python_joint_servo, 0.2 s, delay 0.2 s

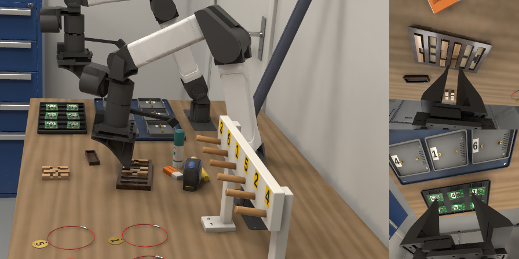R joints 0 26 74 82 88 -2, 395 -296 918, -2 3 -100, -4 100 3, 75. L joints 31 14 106 54 92 23, 323 129 843, 11 -2 -99, 15 99 -1, 23. Camera 484 1549 1442, -20 -92 -33, -98 19 7
right.servo_j([0.002, 0.446, 1.292, 1.429, 1.543, -0.039])
right.gripper.move(0.075)
left.servo_j([0.544, 0.248, 1.844, 0.941, 1.610, 0.395])
left.gripper.move(0.023)

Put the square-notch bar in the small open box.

left.servo_j([0.553, 0.263, 1.891, 0.865, 1.623, 0.401])
left.gripper.move(0.024)
